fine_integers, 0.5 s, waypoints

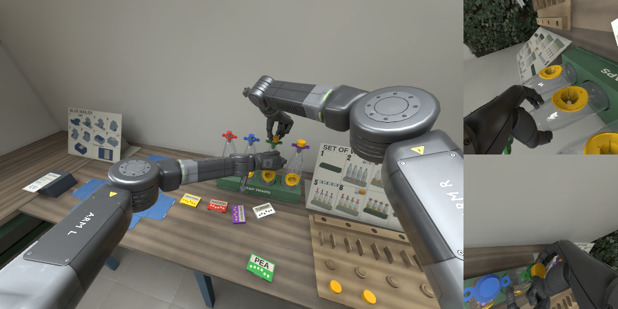R 654 -172 311, 1 0 -100, 55 -84 0, 22, tips 15 30 124, 23 66 125, 6 67 125, -10 43 56, -22 42 51. L 646 -173 205, 89 -26 -37, 28 96 0, 53, tips 14 -12 124, 24 -81 125, 6 -79 125, -10 -43 56, -22 -42 51. Base. Head 0 36. Camera 85 0 645, 80 0 -59, 0 -100 0
65449,-17161,31107,30109,8950,94,2215,1492,2969,12386,2328,6640,12533,619,6730,12521,-985,4320,5628,-2185,4210,5088,64648,-17303,20465,2753,19372,-1857,5266,1377,-1208,12446,2365,-8061,12528,649,-7888,12547,-1028,-4302,5585,-2215,-4233,5075,0,0,0,16,6271

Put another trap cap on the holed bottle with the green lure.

65302,-16984,31062,30970,5205,1,2714,1452,2686,12415,2340,6928,12547,619,7015,12570,-993,4332,5610,-2151,4215,5082,64643,-17266,20520,2737,19343,-1869,3822,1766,-4324,11751,2262,-6260,12250,553,-6461,12128,-1063,-4251,5566,-2177,-4233,5063,-2,6,1,39,6286
